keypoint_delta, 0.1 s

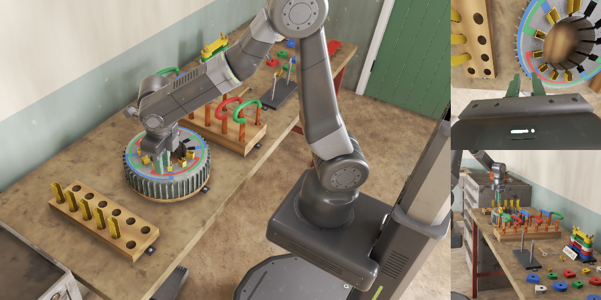R -129 757 759, 1 100 0, 39 -1 92, 24. Base. Camera 891, 3 67 74, 100 -5 0

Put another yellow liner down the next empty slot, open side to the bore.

R466501451494500497502500504 B500500500
